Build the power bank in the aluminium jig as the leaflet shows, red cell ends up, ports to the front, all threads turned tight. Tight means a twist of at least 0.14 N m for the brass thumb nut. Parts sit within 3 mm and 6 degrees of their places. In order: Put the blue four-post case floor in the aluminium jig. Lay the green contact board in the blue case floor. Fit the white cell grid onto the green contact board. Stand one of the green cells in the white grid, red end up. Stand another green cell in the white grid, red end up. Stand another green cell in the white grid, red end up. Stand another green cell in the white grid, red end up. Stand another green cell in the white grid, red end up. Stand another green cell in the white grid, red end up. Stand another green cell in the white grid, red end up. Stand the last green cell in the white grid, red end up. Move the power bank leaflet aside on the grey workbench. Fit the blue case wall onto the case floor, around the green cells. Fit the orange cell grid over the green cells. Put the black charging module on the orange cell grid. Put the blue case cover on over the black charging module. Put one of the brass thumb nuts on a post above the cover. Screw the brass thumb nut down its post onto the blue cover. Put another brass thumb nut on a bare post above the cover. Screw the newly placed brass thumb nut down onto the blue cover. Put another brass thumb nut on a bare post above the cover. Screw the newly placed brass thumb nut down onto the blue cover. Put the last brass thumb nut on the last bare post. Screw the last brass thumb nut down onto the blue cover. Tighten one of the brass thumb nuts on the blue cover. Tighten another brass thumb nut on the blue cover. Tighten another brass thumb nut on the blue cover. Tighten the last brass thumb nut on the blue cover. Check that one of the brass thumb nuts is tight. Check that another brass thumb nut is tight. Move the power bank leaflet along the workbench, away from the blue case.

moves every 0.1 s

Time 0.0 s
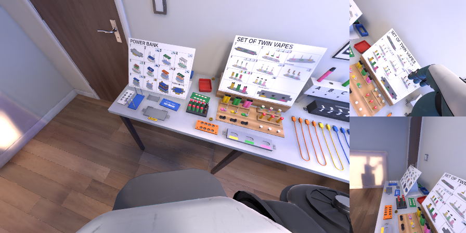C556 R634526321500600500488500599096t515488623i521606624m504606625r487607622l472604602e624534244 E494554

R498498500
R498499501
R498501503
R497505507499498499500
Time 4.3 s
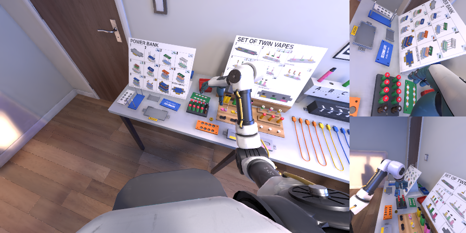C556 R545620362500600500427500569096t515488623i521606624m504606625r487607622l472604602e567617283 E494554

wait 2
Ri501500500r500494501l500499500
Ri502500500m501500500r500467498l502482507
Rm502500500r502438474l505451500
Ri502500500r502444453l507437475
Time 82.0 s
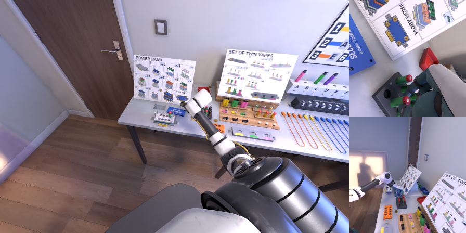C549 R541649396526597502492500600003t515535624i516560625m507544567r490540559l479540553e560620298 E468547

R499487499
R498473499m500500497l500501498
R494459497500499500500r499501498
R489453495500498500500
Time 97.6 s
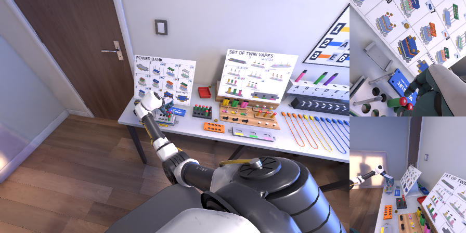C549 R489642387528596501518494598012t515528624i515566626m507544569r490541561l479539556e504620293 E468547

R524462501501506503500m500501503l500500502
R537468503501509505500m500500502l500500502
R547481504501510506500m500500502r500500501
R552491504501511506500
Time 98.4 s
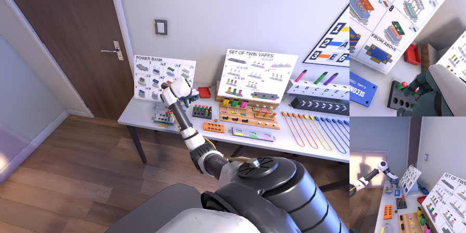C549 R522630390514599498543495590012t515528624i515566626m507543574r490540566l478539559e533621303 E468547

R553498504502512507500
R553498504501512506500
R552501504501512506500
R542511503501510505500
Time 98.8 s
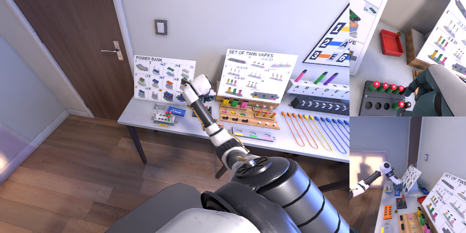C549 R546631393503600499560499580012t515528624i515566626m507543574r490540566l478539559e559616305 E468547

R526527501501506503500
R512534499501503502500
R503530499
R500522499
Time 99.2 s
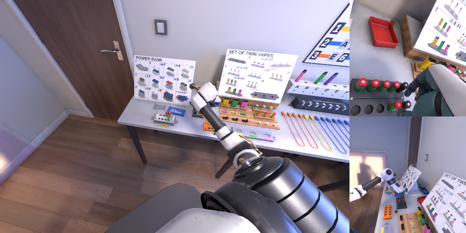C549 R553643393499600500565500576012t515528624i515566626m507543574r490540566l478539559e566616301 E468547

R499518499
R500512499
R500505499
R500500499
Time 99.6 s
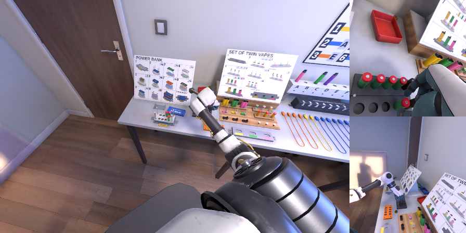C549 R553649393499600500565500576012t515528624i515566626m507543574r490540566l478539559e564617299 E468547

hold
Rt500505500i501493500
hold
Ri501493499
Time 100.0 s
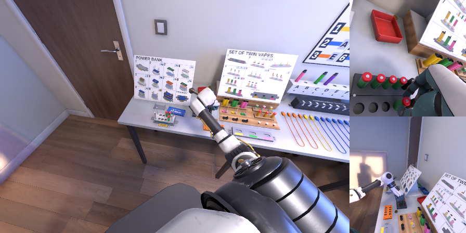C549 R553649393500600500565500576006t515531624i516561626m507543574r490540566l478539559e564617299 E468547

Rt500504500i501493499
Rt500502499i500496499
Rt501507498i501493498m500500499r500500499l500500499
Rt501511496i501489496m500500497r500500497l501500497
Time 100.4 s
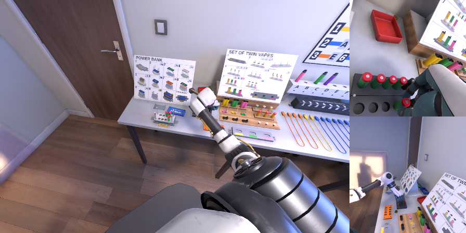C549 R553649393500600500565500576004t515532624i516558626m507544573r490540565l478539559e564617299 E468547

Rt501512496
Rt501512496i502489496m500500497r500500497
Rt501512497m500500497r500500497l501500498
Rm500500497l500500498
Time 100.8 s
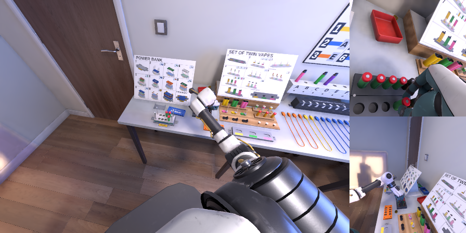C549 R553649393500600500565500576003t515533624i516558625m507544569r490540561l479539556e564617299 E468547

Rm500500497r500500497l500500498
Rm500500497r500500497l500500498
hold
R499490499m500500497r500501498l500501498
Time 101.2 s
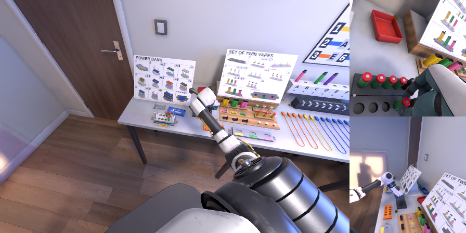C549 R553649393500600500565500576003t515533624i516558625m507544566r490540559l479539553e564617299 E468547

R499475499
R495460498500498500500
R489449497500495500500m500501498r499501499l500501499
R480449495500491500500
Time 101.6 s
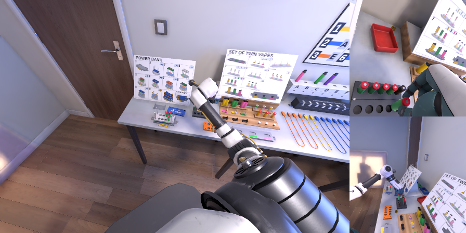C549 R551636393500600500563500578004t515533624i516558625m507544564r490541557l478541552e566614303 E468547

R470456493500487500500
R462468491500483500500r500501499l500501499
R457481490500481500500
R456491490500481500500
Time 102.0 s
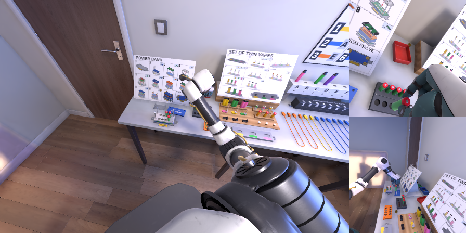C549 R535622389500600500541500591004t515533624i516558625m507545563r490542556l478542551e559615306 E468547

R456496490500481500500
R456497490500480500500
R456498490500480500500
R456499490500480500500
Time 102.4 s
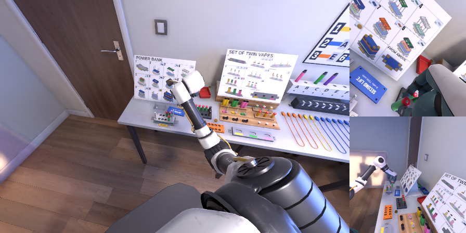C549 R519621386500600500517500599004t515533624i516558625m507545563r490542556l478542551e544620304 E468547

R457499490500481500500
R456499490500481500500t502512496r500501500
R456498490500481500500
R457501489500480500500
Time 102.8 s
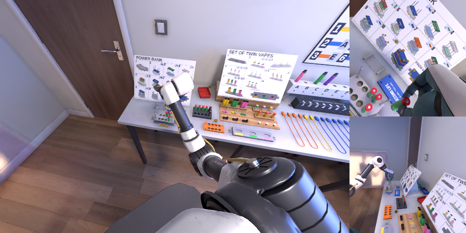C549 R502622383500600500490500599004t515533624i516558625m507545563r490543556l478542551e529623301 E468547

R457506489500480501500
R466519491500484501500
R481536495500492500500
R493546497500497500500
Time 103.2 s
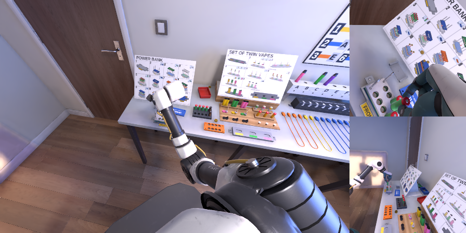C549 R488633380500600500468501595004t515533624i516558625m507545563r490543556l478542551e521625295 E468547

R498540498
R499526499
R500511499
hold
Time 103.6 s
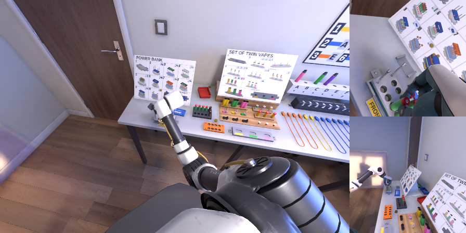C549 R488643380500600500468500595004t515533624i516558625m507545563r490543556l478542551e523628290 E468547

hold
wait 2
Rt502511497
R499498498501500500500
R499498498502500500500
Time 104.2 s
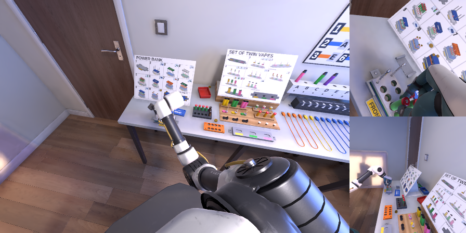C549 R488642379500600501468499595004t516533624i516558625m507545563r490543556l478542551e523628290 E468547

R498499498503500500500
R499499498
R499499498502500499500
R500498498502500499500
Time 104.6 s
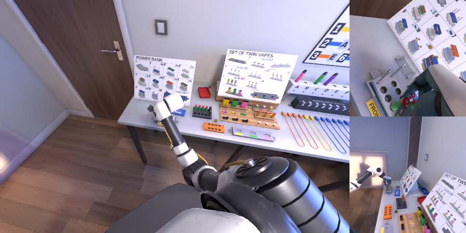C549 R487643379500600504468496595004t516533624i516558625m507545563r490543556l478542551e523628288 E468547

R499499498503500500500
R499500498
R499502498
R500503499
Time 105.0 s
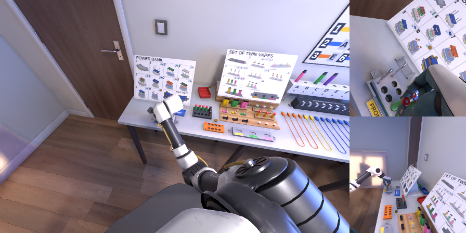C549 R487644379500600506468494595004t516533624i516558625m507545563r490543556l478542551e523629287 E468547

R500504499
R500504499
R499504498
hold
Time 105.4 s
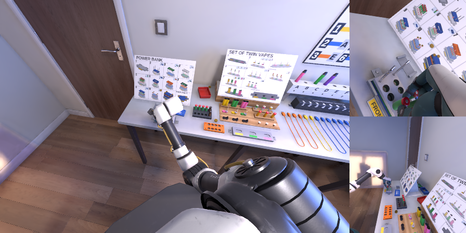C549 R487646379500600506468494595004t516533624i516558625m507545563r490543556l478542551e523629286 E468547

hold
hold
R500499499
hold
hold
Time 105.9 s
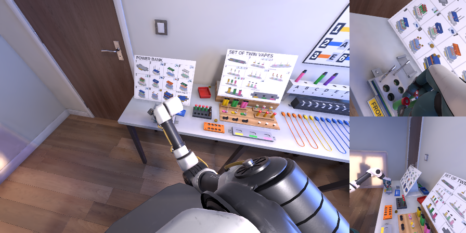C549 R487646379500600506468494595004t516533624i516558625m507545563r490543556l478542551e523629286 E468547

R500500499
hold
hold
Rt501509497i501491497
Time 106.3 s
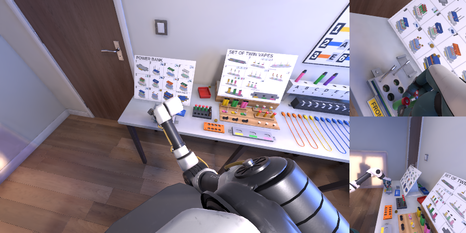C549 R487646379500600506468494595004t516533624i516558625m507545563r490543556l478542551e523629286 E468547

Rt500504499i500497499
Rt500499500i500501500
Rt500497500i500503500
Rt500496500i500503500
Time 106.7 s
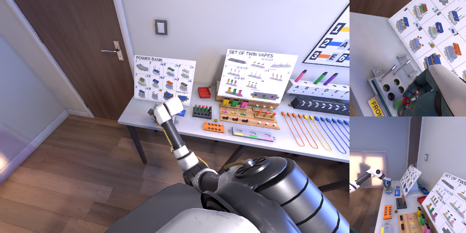C549 R487646379500600506468494595006t516531624i516560626m507545563r490543556l478542551e523630286 E468547

hold
Rt500499500i499503500m500500502r500499502l500499501
Rm500499505l500498504
R500496499t499499500i499503500m500497506r500498506l501497504
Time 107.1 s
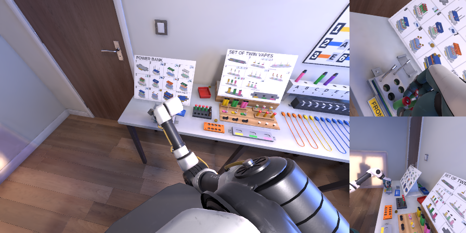C549 R487646379500600506468494595010t516529624i515564626m507544566r490542558l478540553e523630286 E468547

R500483499m499499506r500499504l501499505
R501469500
R510460505500503500500m500501504r500500502l500500503
R522462511499507500500m500501503r500500502
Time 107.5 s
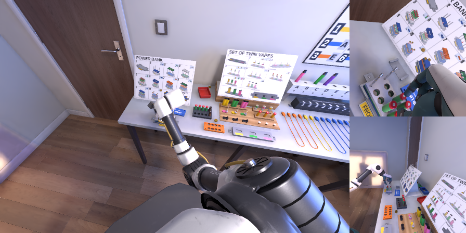C549 R490635381500600506471494595012t515528624i515566626m506543572r490541562l478539557e523628290 E468547

R535474519499510500500m500500502r500500502l500500502
R545489524499513500500m500500502r500500502
R549497526498514500500r500500502l501500501
R549498526498514501500
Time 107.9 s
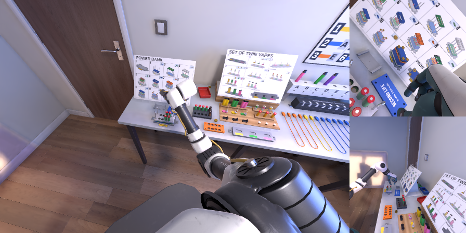C549 R508631391501600503488497599012t515528624i515566626m507543574r490541565l479539559e537623300 E468547

R548497526499514501500r500499501
R549498526499515500500
R549498526499515500500
R547501525499514500500
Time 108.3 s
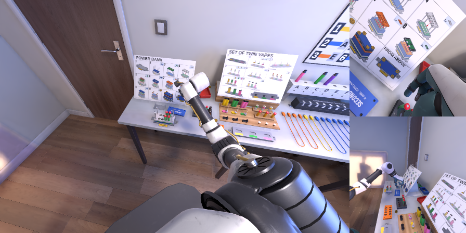C549 R528631402500600501509499600012t515528624i515566626m507543574r490540566l479539559e552616308 E468547

R538515520499511500500
R525530513500507500500
R512534505500504500500
R503530500
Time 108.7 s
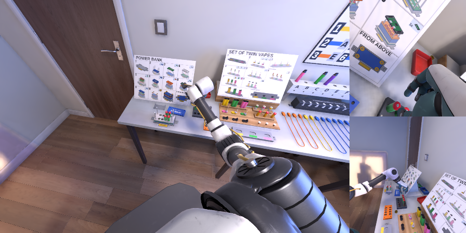C549 R537642407500600499519501598012t515528624i515566626m507543574r490540566l479539559e556614308 E468547

R499523498
R499518498
R500509499
R500503499
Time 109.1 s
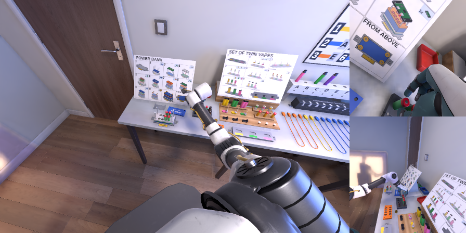C549 R538649407500600500519500598012t515528624i515566626m507543574r490540566l479539559e554616307 E468547

hold
hold
Rt500504501i500494500
hold
Rt500504500i500494500
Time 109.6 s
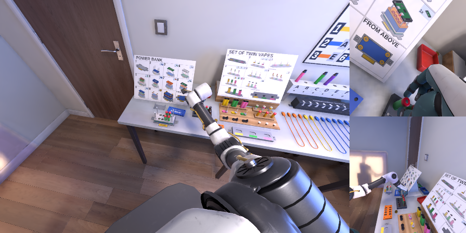C549 R537649407500600500519500598007t515530625i515562626m507543574r490540566l479539559e554616306 E468547

Rt500506500i501493500
Rt500506500i501493500
Rt501504499i501495499
Rt501508497i501492496m500500498r500501498l500500498
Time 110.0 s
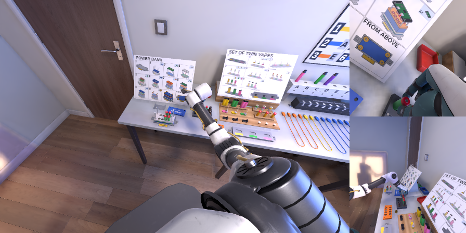C549 R537649407500600500518500598004t515532626i516559627m507543574r490540566l479539559e554616307 E468547

Rt501511495i502490495m500500497r500500497
Rt501512496m500500497l501500497
Rt501513496i502488496m500500497r500500497
Rt501513497m500500497r500500497l501501498
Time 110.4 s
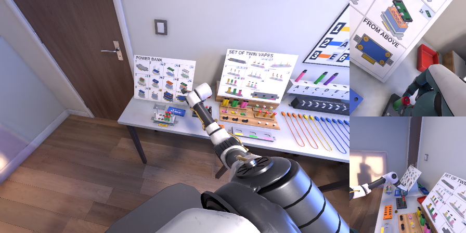C549 R537649407500600500519500598003t515533624i516558625m507543571r490540563l479539557e554616306 E468547

Rm500500497l500500498
Ri502487496m500500497r500500497l500500498
Rm500500497l500500498
Rm500500497r500501497l500501498
hold
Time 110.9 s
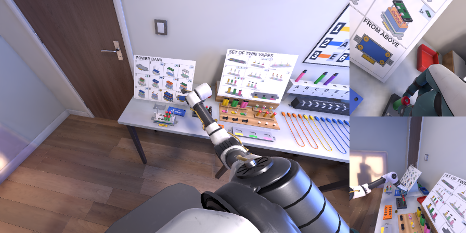C549 R537649407500600500518500598003t515533625i516558626m507544566r491540558l479540553e554616306 E468547

R499497498m500500497l500501498
Rm500501498r499501499
hold
R500498499
Rm500501499r500501499l500501499
hold
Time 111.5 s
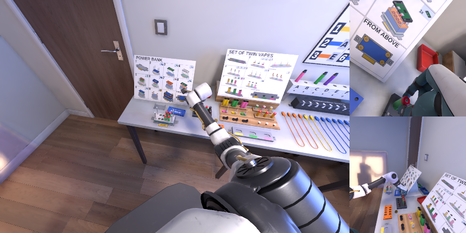C549 R537649407500600500518500598004t515533625i516558626m507545563r490542557l478541551e554616306 E468547

R499490498
R497475498
R492461496
R483452493
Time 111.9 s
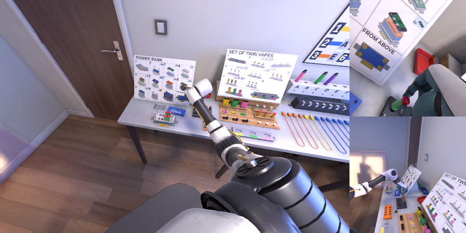C549 R537643407500600500519500598004t515533625i516558626m507546563r490542556l478542551e555615308 E468547

R472455489500501500500
R461464486
R453476483500502500500
R448487481
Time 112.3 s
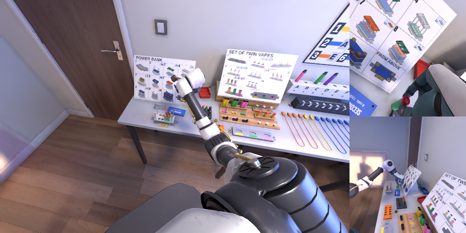C549 R524627402500600500520500598004t515533625i516558626m507546563r490542556l478542551e541616310 E468547

R446494480499502500500
R445498479
R445499479500502500500
R446500480500502499500t502514496r500501500
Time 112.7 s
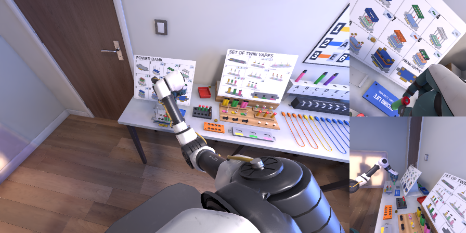C549 R499626393500600500523500597004t515533625i516558626m507546563r490542556l478542551e519618305 E468547

R452507483
R465526486500501500500
R479539491
R492538496
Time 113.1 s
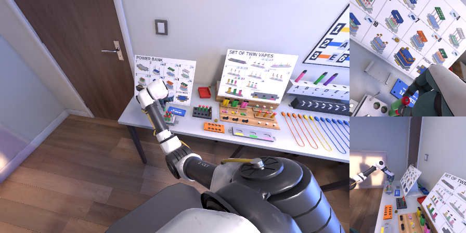C549 R485635388500600500525500597004t515533625i516558626m507546563r490543556l478542550e507619297 E468547

R498527498
R500513498
hold
R499498499
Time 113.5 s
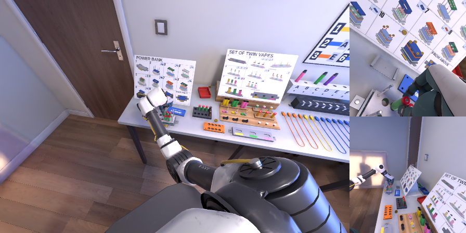C549 R484642388500600500524500597004t515533625i516558626m507546563r490543556l478542550e507621295 E468547

R500498499
hold
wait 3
R500498498501500500500
R500499498502500500500
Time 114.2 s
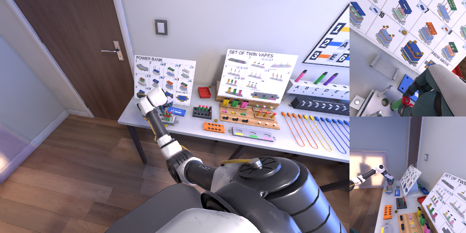C549 R484642388500600500524500597004t515533625i516558626m507546563r490543556l478542550e508621294 E468547

R500499498502500500500
R500499498502500500500
R500499498502500500500
R500501498502500500500
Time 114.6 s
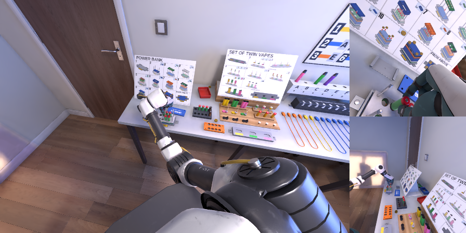C549 R484643388500600503524497597004t515533625i516558626m507546563r490543556l478542550e508622293 E468547

R500502498
R500504498
R500504498
R500504499
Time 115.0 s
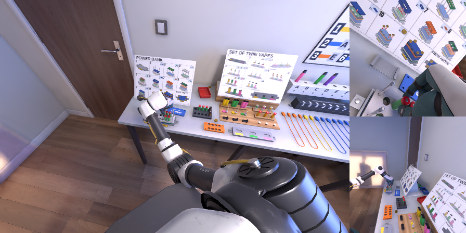C549 R484645388500600504524496597004t515533625i516558626m507546563r490543556l478542550e508623292 E468547

R500503499
hold
hold
hold
Rt501507498i501493498
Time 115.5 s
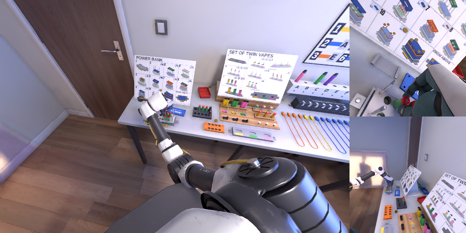C549 R484646388500600504524496597004t515533625i516558626m507546563r490543556l478542550e509623292 E468547

Rt500501500i500499500
Rt500498500i500502500
Rt500496500i500504500
Rt500495499i499506499m500500502r500499502l500499501
